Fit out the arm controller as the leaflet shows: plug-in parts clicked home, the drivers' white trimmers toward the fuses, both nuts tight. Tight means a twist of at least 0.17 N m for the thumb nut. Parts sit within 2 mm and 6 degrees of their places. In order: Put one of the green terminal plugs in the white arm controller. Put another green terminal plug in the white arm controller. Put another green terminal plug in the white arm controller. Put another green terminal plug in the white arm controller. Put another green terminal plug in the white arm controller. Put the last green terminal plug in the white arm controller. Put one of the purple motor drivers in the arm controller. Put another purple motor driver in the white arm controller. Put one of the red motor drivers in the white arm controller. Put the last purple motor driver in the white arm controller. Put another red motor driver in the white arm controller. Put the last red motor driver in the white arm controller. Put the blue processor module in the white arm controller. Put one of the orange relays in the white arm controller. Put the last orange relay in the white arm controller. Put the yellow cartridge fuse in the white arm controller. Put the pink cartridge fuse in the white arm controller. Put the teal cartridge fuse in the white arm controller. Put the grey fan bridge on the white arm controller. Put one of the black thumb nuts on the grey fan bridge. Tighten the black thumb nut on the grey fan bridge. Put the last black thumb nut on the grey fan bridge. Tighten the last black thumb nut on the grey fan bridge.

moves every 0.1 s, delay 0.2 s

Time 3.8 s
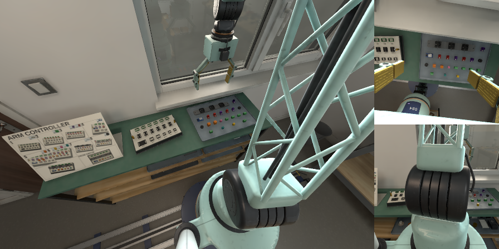C556 R535614395500600500595500532176e541446311

hold
B500504500
B500515500
B500530500
B500542500
B500550500
B500554499
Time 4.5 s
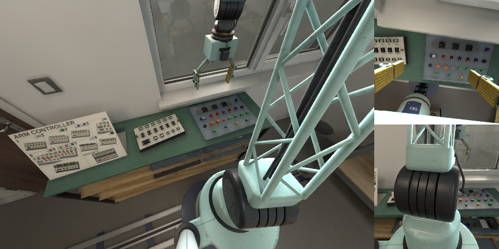C556 R535614395499600500595501532176e542446312

B500553499
B500547500
B500536500
B500524500
hold
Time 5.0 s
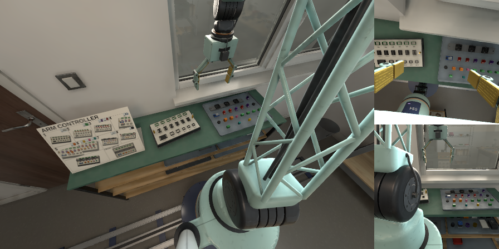C556 R535614395501600500595499532176e542446311

hold
hold
hold
hold
hold
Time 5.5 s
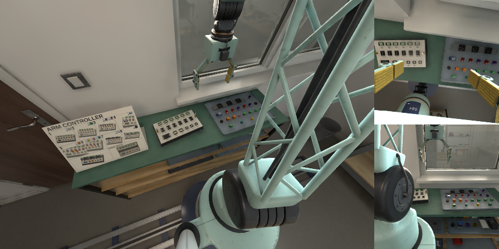C556 R535614395500600500595500532176e542446311

R500502500
R500508500e500508500
R500516500e500517499
R500523500e500522500
R500526500e500523503
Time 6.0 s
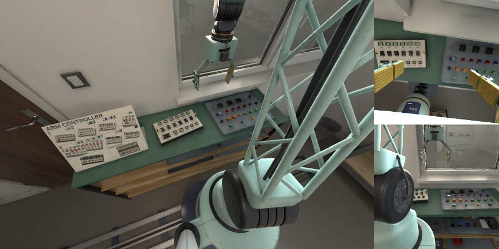C556 R535615395500600500595500532176e541446312

R500525500e500522503
R500522500e500520501
R500518500e500519499
R500519500e500519499
R500517500e500519498
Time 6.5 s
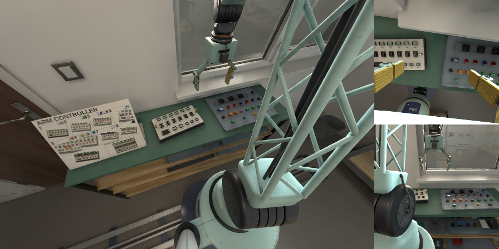C556 R535616394500600500595500532176e541447313

R500512500e500517495
hold
R500500500
hold
hold
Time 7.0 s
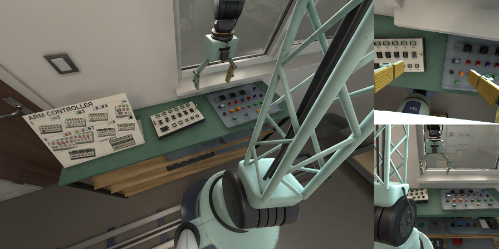C556 R535614395500600500595500532176e542446311

hold
R511501495500500500460
R524501489500499500460
R538503483500499500460
R547506480500499500460
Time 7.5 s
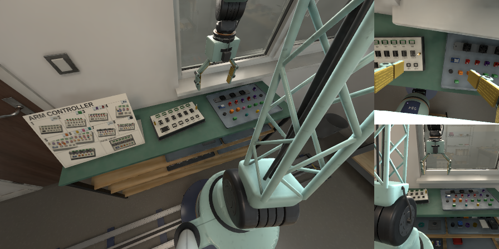C556 R540615392500600500595500532172e544446310

R551511478500499499460
R552515477500499499460
R548524479500499498460
R544532481499499497460
R535542484499500497460
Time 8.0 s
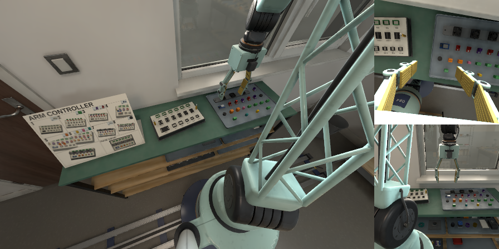C556 R567622381497600501594502534101e555445308

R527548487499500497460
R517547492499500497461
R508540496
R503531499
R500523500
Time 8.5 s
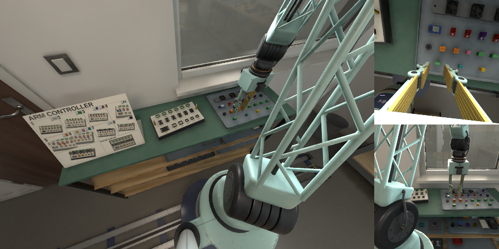C556 R579645375498600500594502534033e567454327

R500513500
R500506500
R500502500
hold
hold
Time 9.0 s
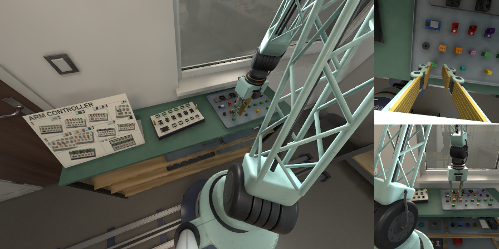C556 R580652375500600500594500535033e568458334

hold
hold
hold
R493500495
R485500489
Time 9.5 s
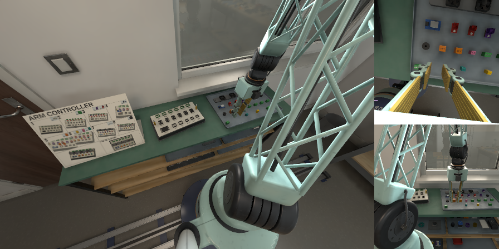C556 R580652375500600500594500535033e568458334

R478500486
R477499486
R481499488
R487500491
R493501495
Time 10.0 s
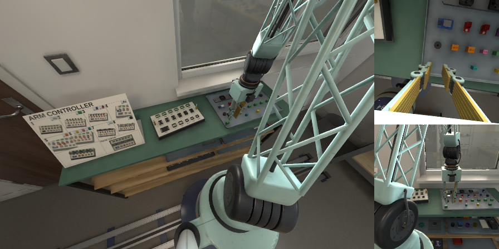C556 R570652369501600500594499535033e561456331

R498500498
hold
hold
hold
hold
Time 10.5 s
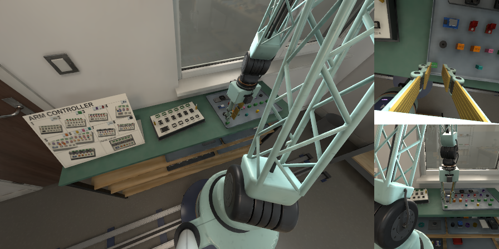C556 R568652367500600500594500535033e560456331

R497503498500499500500
R494506496500498500500
R495511497
R498514499
R500514500
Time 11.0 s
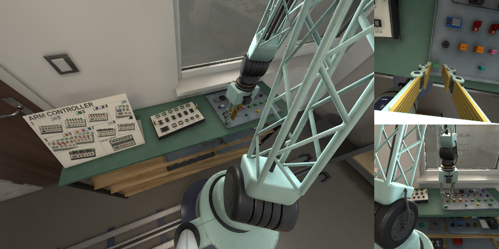C556 R566655366500600500593500536033e560457334

R500511499
R500508500
R500505500500500500477
R500503500
hold
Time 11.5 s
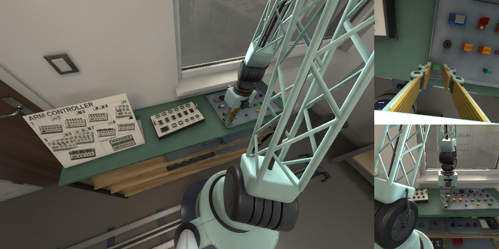C556 R566660366500600500593500536033e561461340

hold
R500501500
hold
hold
hold
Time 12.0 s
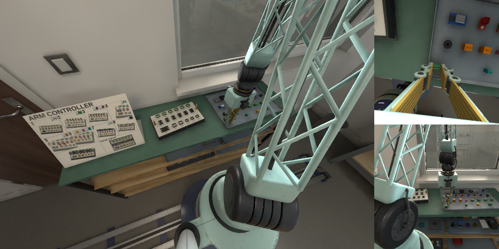C556 R566660366500600500593500536021e561461340

R500488500
R499473500
R493458499
R486452501500500500500
R471455502
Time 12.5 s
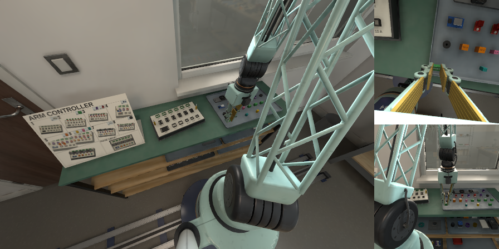C556 R565650366500600500593500536021e558454328

R457464504499499501500
R447478505499498501500
R444487504499498502500
R443496504499498503500
R443499503499498504500
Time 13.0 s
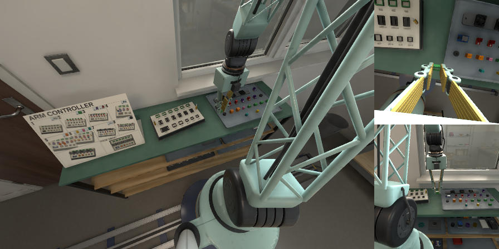C556 R542633368504600501593496538021e543446310

R442501503
R441500504500499504500
R440500504500498504500
R438500504499498504500
R437501504499498504500
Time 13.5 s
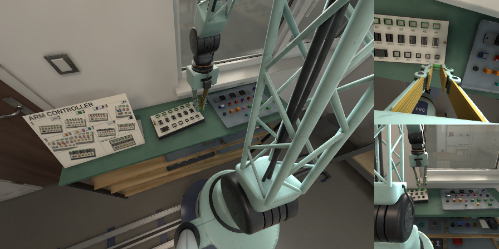C556 R511632370503600501591497540021e527447311

R437501505
R437501505500498504500
R437502504
R437505503499499503500
R438510503499498503500
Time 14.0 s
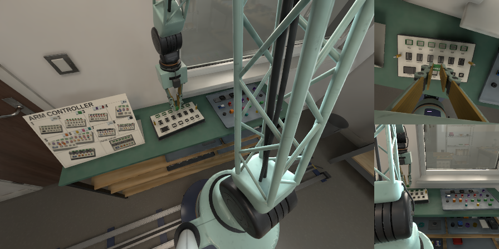C556 R477633373503600501590497543021e510451314

R445518504
R459527503
R475531502
R489527501
R498519500
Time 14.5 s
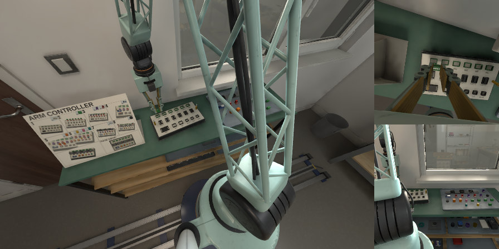C556 R453643374503600499589498545021e492461323

R501510500
R500505500
hold
hold
hold
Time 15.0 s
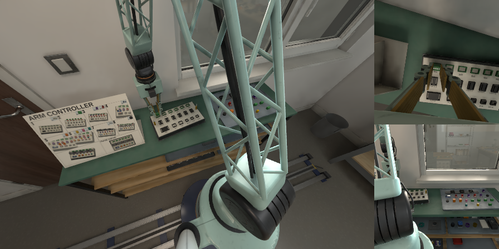C556 R452649374500600500590500544021e490464326

R500501500500499500500
R499501500499499500500
R499502500
R500503500
R500505500
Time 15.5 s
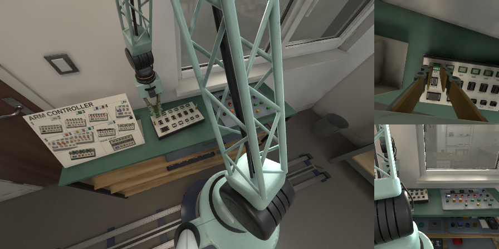C556 R451650374500600499589500545021e489464327

R500506500
hold
hold
R500500500
hold
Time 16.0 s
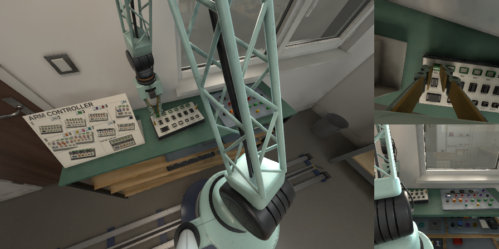C556 R452652374501600498589500545021e488465329

hold
R500503501
R500505500
R500507500
R500509500
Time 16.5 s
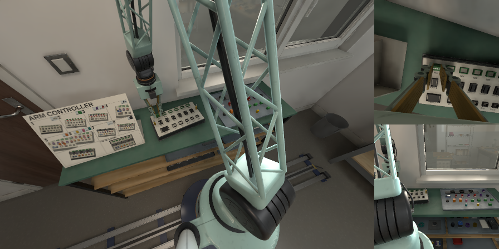C556 R452652374500600499589501545021e488465329

hold
hold
R500503500
R500499500
R500498500
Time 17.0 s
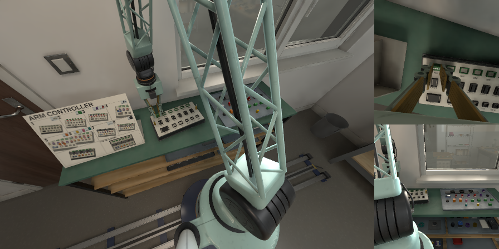C556 R452652374500600498589500545021e488465329

hold
hold
R500500500500500500500
hold
hold
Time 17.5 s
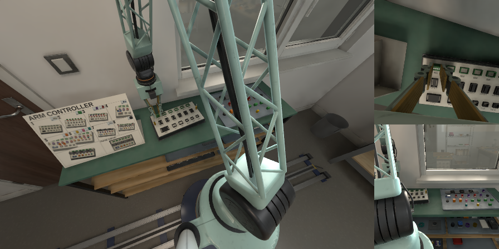C556 R452652374500600498589501545021e488466329

hold
R500500500500500501510
R500500500500500500508
hold
hold
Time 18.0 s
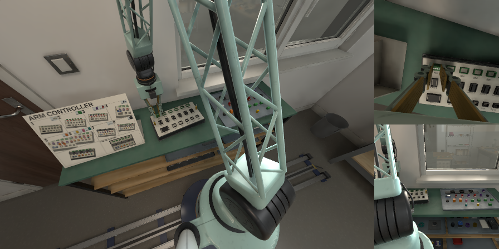C556 R452652374501600498589501545022e488466329

hold
hold
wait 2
R501485500501500501500
R504470501501500501505
R518461503
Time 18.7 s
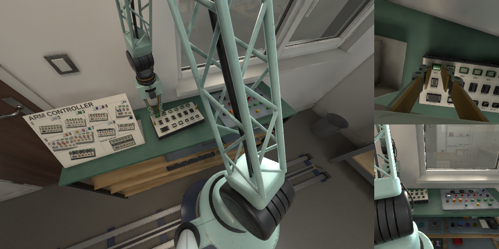C556 R452652374501600498589500545029e490464327

R532464507
R548472508499501499500
R557483509
R561494511500502499500
R563498511
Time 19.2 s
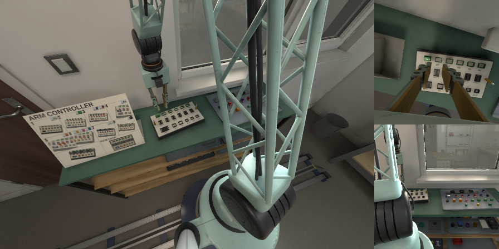C556 R468634377499600499590501544034e508454318

R562500512
R562501512500501497500
R563500511500502497500
R562501511
R563501511500502496500
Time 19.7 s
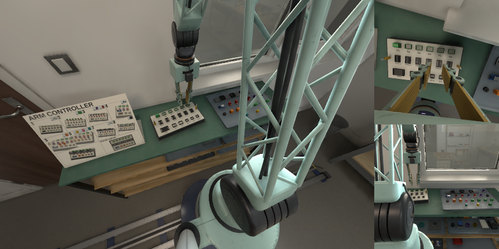C556 R501632383497600499590503542034e527451320

R563501511
R563501511
R562501511501501497500
R563501511501502497500
R564501511
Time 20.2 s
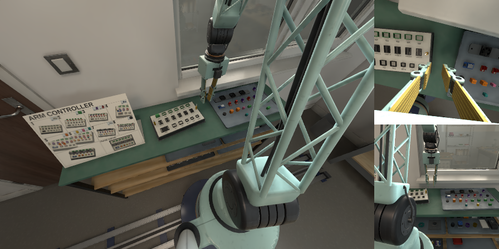C556 R535632389497600499591503541034e543451323

R563501511500502496500
R562501511
R562501511
R563501512500501497500
R563503511500502497500
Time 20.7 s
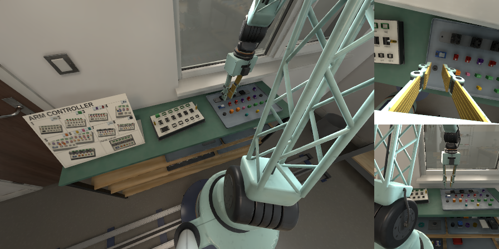C556 R569632395497600499592503538034e560453327

R563505511
R561512511501501496500
R557520510
R543530507500501497500
R527535505
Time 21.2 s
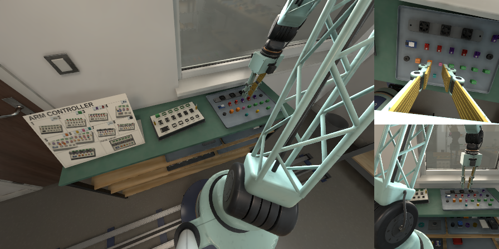C556 R602636401497600500593503536034e579460334

R512533503
R504524501501501497500
R500515500
R500508500
R500503500
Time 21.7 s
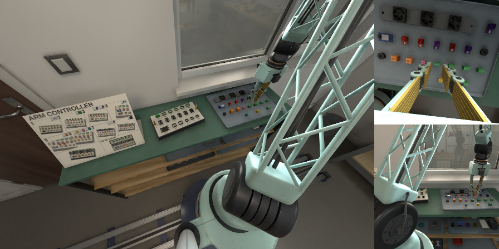C556 R612651403499600499594502535034e586469344

hold
hold
hold
R500509500
R500517500
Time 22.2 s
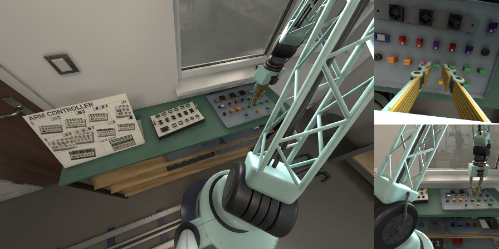C556 R612652403500600500594500535034e586469345

R500519500
R500514499
R500509500
R500506500500500500477
R500502500
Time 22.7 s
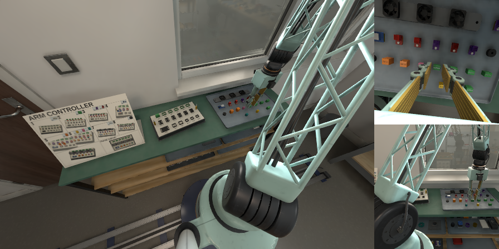C556 R612660403500600500594500535034e588473350

hold
hold
R500500500
hold
hold
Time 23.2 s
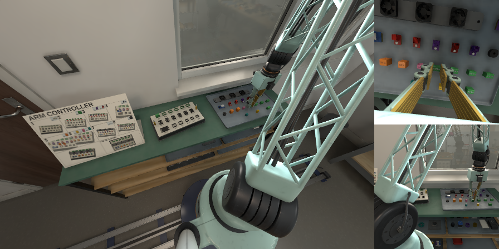C556 R612661403500600500594500535021e588474350

hold
R500486500
R499469500
R492453498500499500500
R482448498
R464454494
R449467492499499500500
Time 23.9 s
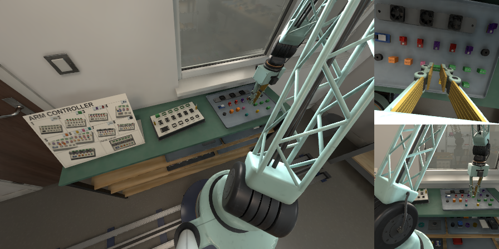C556 R610646403500600501593500536021e581463338

R439482491
R436492490499498502500
R434498490
R434500489499498503500
R434500489
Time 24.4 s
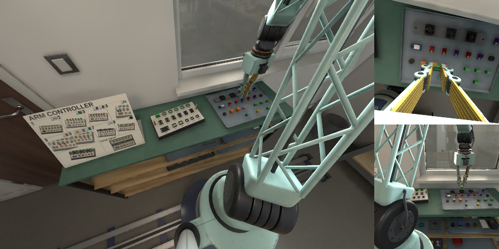C556 R581633398503600501593497537021e561454328

R434501489499499503500
R434501489
R434501489499498503500
R434501489
R434501489499498504500
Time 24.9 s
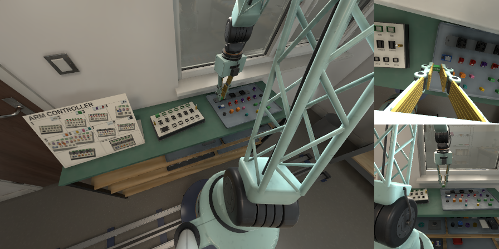C556 R545633393503600501592497539021e542451324

R434501489
R434501489499499504500
R433501489499498504500
R433501488
R434502489499499503500
